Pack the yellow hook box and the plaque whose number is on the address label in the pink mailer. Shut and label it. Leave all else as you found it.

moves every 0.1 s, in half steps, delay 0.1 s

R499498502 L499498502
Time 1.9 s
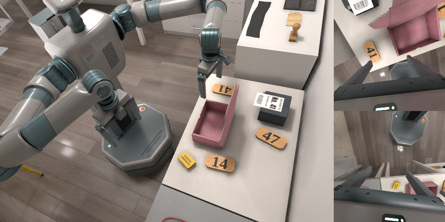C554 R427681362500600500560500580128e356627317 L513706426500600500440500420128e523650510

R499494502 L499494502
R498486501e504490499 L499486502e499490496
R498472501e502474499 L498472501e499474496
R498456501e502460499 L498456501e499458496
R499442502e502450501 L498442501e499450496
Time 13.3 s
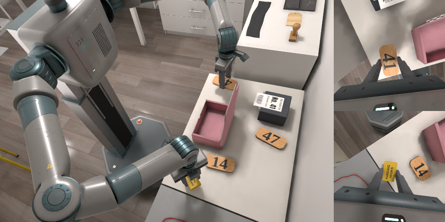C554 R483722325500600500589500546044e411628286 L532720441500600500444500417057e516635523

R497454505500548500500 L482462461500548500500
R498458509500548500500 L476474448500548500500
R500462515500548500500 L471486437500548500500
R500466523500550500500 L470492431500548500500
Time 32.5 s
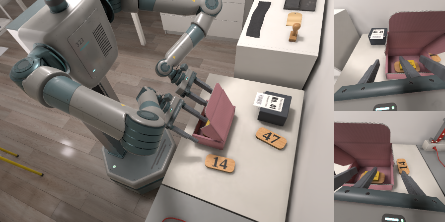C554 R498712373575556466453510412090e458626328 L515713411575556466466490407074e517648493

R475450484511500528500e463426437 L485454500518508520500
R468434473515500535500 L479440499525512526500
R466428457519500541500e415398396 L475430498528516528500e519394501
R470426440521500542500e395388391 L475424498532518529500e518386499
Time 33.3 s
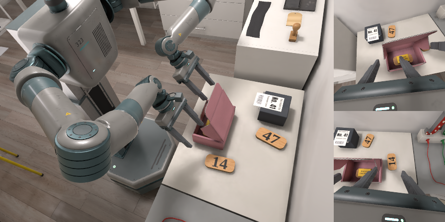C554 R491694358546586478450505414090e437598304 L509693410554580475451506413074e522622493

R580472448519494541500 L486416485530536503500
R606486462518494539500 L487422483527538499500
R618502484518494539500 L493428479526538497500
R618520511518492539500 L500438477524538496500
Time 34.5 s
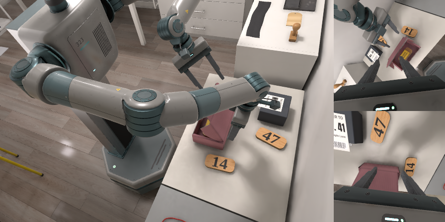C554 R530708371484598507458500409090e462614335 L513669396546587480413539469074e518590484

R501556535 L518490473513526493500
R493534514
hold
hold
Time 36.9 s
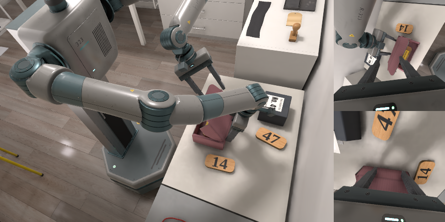C554 R529725378480597509459500409090e466630346 L512677394545587479411543486073e519594480

L487548505502498499500e505530486
L492550502503500503500e503528487
L498552501
L500552500501500504500
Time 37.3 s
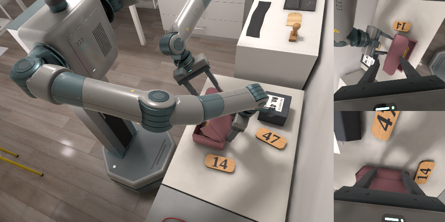C554 R529725378480597510459500409090e466630346 L510685395543588480410541486074e519598478

L502550499
L504550499501498502500
L502550499503498503500
L498552501503500505500
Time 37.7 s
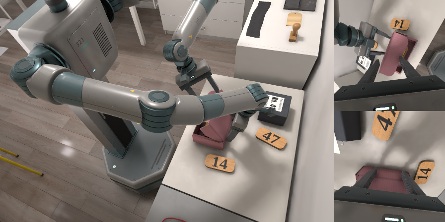C554 R529725378479597510459500409090e466630346 L511693394542589481409540486073e520603478

L494552502503500505500
L491552504503500505500
L489556505504500507500
L491550504503500505500
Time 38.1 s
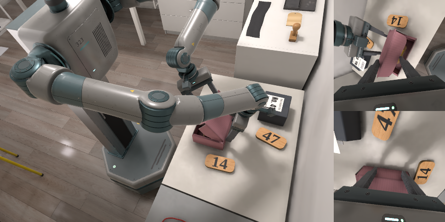C554 R529725378480597510459500409090e466630346 L510701395539590482408537487074e520609477

L491550504503500505500e500532492
L491550504503500505500e500530494
L487550505503500505500e500532494
L485546506503500505500e500530494
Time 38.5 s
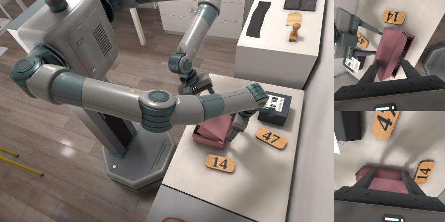C554 R529725378480597509459500409090e466630346 L508709395536592484407534488074e521614476

L483538506506500517500
L481526507511498528500
L483516506516498537500
L487514505517498541500
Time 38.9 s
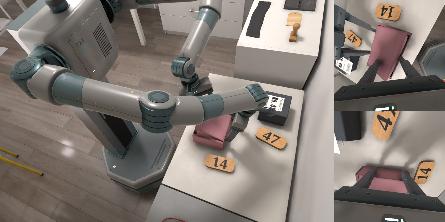C554 R529725378480597509459500409090e466630346 L506714396527596489404526489074e521617475

L490514503517498541500
L492516502514498540500
L492516500510500530500
L494516500505500519500
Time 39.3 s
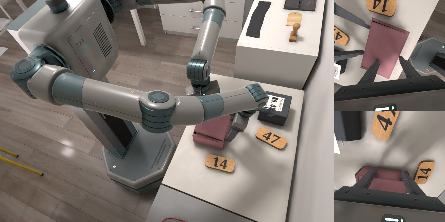C554 R529725378479597510459500409090e466630346 L505716397509600497401508490074e521619475

L494512500503500510500
L496510499
hold
hold
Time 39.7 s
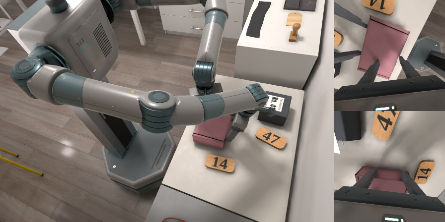C554 R529725378479597510459500409090e466630346 L505719397500600500401500490074e520621475

hold
R503476497500500500460 L496474499e501484502
R509450496500500500460 L498450501500502500500e503466505
R517414495499500496462 L514430505496506491500
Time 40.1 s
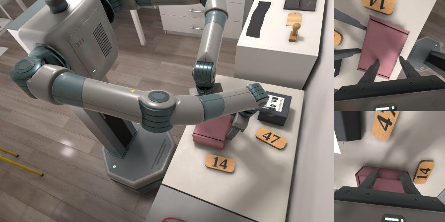C554 R529724377479597510459500409057e466630346 L505717397500600500400500490074e520621475

R520394497496500493500 L528432513491512480500
R509382494494500485500 L544450520488518470500
R493386487490500478500 L554474523487522464500
R458412467489500474500e451396405 L560490524486522462500
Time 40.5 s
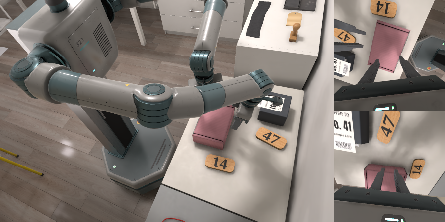C554 R532710377483598508459500409035e466619344 L509708399509600496400509495074e521613479

R429440448489500472500e434402389 L559496522484524463500
R407460437489500474500 L559498522484524461500
R400470435490500476500 L557498522484524461500
R411476444493500481500 L558500524484524461500e500514558
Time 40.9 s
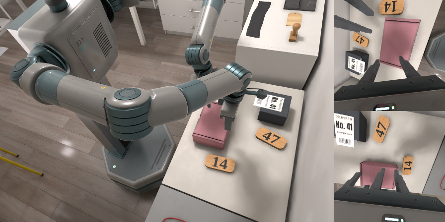C554 R522698369500600500459500409035e457602327 L520708403530594484406532508074e522611488

R429482458494500485500 L558498524484524461500e501518560
R454490475 L558498524484524461500e498526563
L557496522484522461500e499532566
R489500497e497506495 L558500524484522461500e495538569
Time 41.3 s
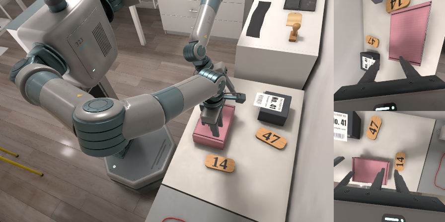C554 R512695362509600497459501409035e446594315 L530707407547583471416553516074e522614498

Re502500501 L557496522484522461500
L555494523484524461500
L554494523484524461500
L554492523483524459500
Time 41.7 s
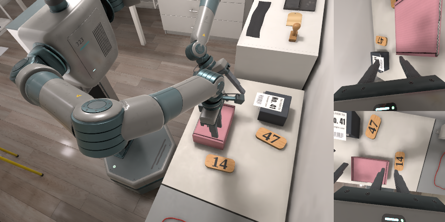C554 R511695362508600497459500409035e445594314 L538708410557571459430568520074e521620509

L554496523484524461500
L558506518484522463500
L561518511487520466500e480558549
L554532501492514475500e488552518
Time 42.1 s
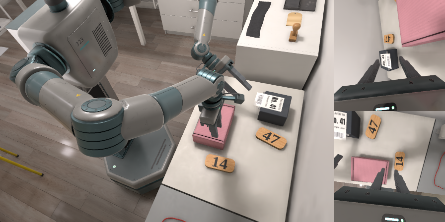C554 R511695362508600497459500409035e445594314 L549708413565551444451585521074e517628522

L544536493e495540497
L527528491e499528488
Le501512489
L503504497
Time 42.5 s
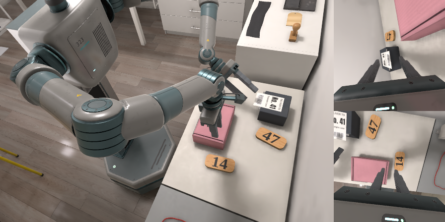C554 R511695362508600497459500409035e445594314 L556713413566545439459589521074e516635524

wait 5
R498498499 L498496499
hold
R497498497
L498498499
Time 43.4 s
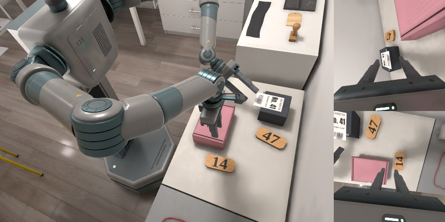C554 R511695362508600497459500409035e445594314 L557713413566544439459589520074e516635523

hold
hold
hold
L514498490498500501466
L532500481
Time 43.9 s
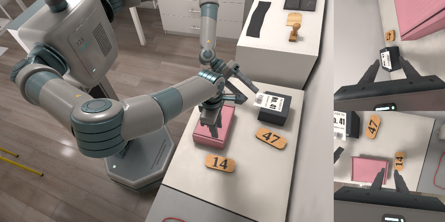C554 R511695361508600497459500409035e445594314 L557714412566544439459589520074e516635523

L543500476
L542500477
L529498486
hold
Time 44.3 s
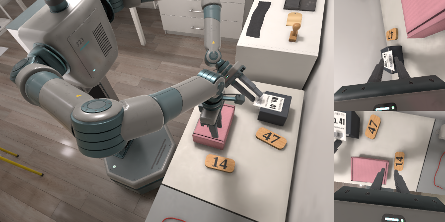C554 R511695361508600497459500409035e445594314 L563714409566544439459589520040e517636521

hold
hold
hold
L498498499499500498461
hold
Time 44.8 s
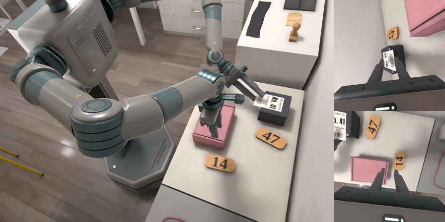C554 R511695361508600497459500409035e445594314 L565714409566544439459589520040e517636520

hold
hold
L498494499
L503482495e506482490
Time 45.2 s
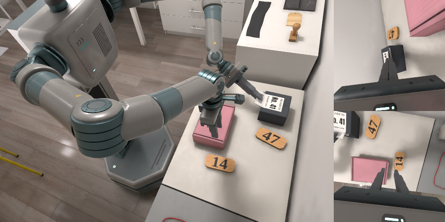C554 R511695361508600497459500409035e445594314 L565714408566543439459589519000e517636520

L510464491
L519444487500500500500
L527428485
L527420485
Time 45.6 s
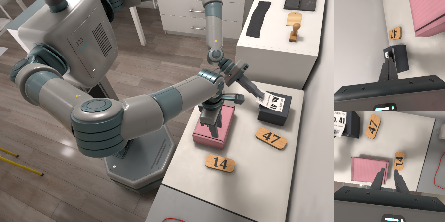C554 R511695361508600497459500409035e445594314 L566709408566543439459589519000e518632519

L518414489e507438494
R496498501 L494416491e505436497
L463426491
L426454484500498500500
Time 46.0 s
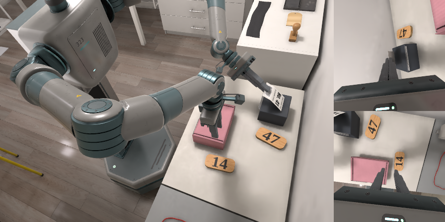C554 R511695361508600497459500409035e445594314 L569697405566544439459589519000e519622519

L395482478
L377502470499498498500e509522454
L370512468499496498500
L368514468
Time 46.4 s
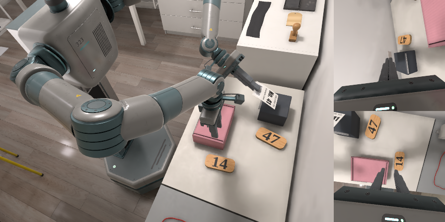C554 R511695361508600497459500409035e445594314 L555692402567544440459589519000e519620516

L366516469
L366514469499498498500e506552420
R499498504 L366514469e503554406
R506500517 L368514468499496498500e498562397
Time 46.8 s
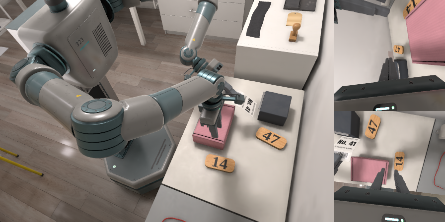C554 R511695361508600497459500409035e445594314 L534695397568543441459590518000e521628506

R515502535499500498500 L372514469e492566397
R526504561 L390512473e489560408
R534506582 L414510481499498498500e487550425
R539506593500498500500 L446506489
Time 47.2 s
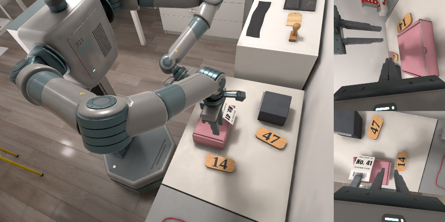C554 R514696366509600497459501409035e448594317 L514697392569542442460590517000e520637490

R539506593
R533506580499498498500
R526504561
R516502537
